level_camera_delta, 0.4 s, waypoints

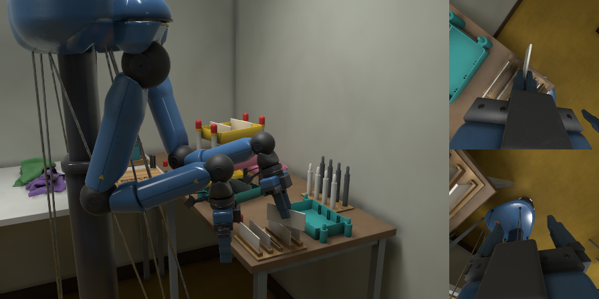R 0 539 964, 7 100 0, -1 0 -100, 94. L 183 512 1119, 32 92 -25, -62 0 -79, 7. Base. Camera 636, 0 27 96, 100 1 0

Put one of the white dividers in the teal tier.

L564493554500444501493 B500500500
